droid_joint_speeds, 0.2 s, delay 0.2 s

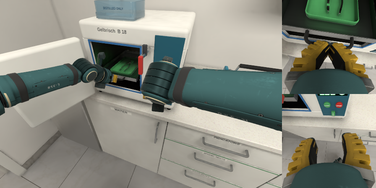R joints 6 -23 27 135 127 -53 75, 374 -228 240, 58 -37 -73, -54 -84 0, 50. L joints 2 45 46 88 114 -29 24, 650 -126 178, 55 -55 -63, -71 -71 0, 0. Torso joints 25. Camera 88 -35 523, 71 -32 -63, -41 -91 0

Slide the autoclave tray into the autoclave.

[0.00, 0.00, 0.00, 0.00, 0.00, 0.00, 0.00, 0.45, -0.09, 0.12, 0.00, -0.20, 0.01, -0.07, -0.07, 1.00, 0.000]
